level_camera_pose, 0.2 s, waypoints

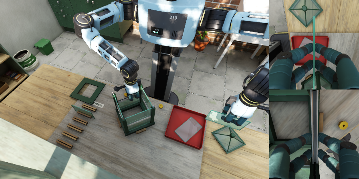R -46 692 464, 0 100 0, -38 0 93, 4, tips 19 -9 130, 19 12 130, -19 12 130, -19 -9 131. L 349 550 254, 0 100 0, -39 0 -92, 0, tips 18 6 131, 19 -6 131, -19 -6 130, -19 6 130. Camera 810, -4 80 59, 100 5 0
R489673366500600500462500593004t500500500i500500500m500500500r500500500 L587637313500600500461500408000t500500500i500500500m500500500r500500500

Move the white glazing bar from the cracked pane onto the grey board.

R489661366500600500463500593000t500513494i500478488m500477488r500523487 L587637313500600500462500408000t500476485i500537471m500533475r500467475
